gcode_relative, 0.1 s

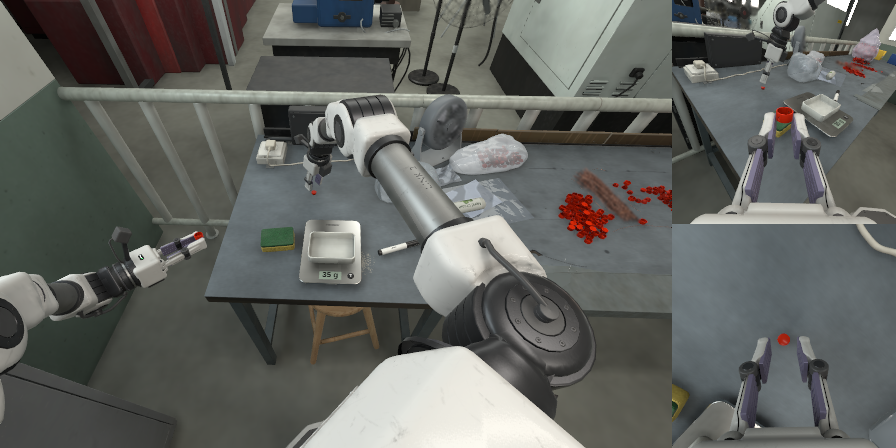R 706 -509 51, 24 0 -97, 0 -100 0, 30. L 637 -103 171, 0 -99 -14, -99 -2 14, 17. Camera 114 -55 744, 46 -43 -77, -68 -73 0

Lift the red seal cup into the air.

T1 G91 G1 X3.2 Y0.1 Z-9.8
T2 G91 G1 X0.0 Y0.0 Z0.0 A0.0 B0.0 C0.0 S0.4
